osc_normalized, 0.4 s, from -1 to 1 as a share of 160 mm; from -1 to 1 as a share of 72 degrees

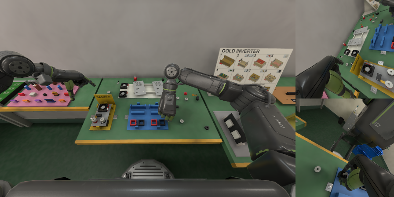R 347 -102 57, 0 -1 -100, -99 14 0, 7, tips 15 30 124, 16 61 125, 7 45 65, -10 41 58, -22 41 53. L 442 319 146, 0 -1 -100, -82 57 0, 72, tips 15 12 123, 15 -105 124, 6 -44 75, -10 -40 66, -21 -39 60. Base. Head 0 50. Camera 99 2 500, 64 0 -77, 0 -100 0

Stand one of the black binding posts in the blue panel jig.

[-0.057, 0.153, -0.072, -0.002, 0.002, 0.124, 1.00, 0.000, 0.000, 0.000, 0.000, 0.000, 0.000, 0.000, 0.000, 0.000, 0.000, 0.000, 0.000, 0.000, 0.000, 0.000, 0.000, 0.000, 0.000, 0.000, 0.000, 0.000, -0.49, 0.000, 0.000, 0.000, 0.000, 0.000, 0.000, 0.000, 0.000, 0.000, 0.000, 0.000, 0.000, 0.000, 0.000, 0.000, 0.000, 0.000, 0.000, 0.000, 0.000]
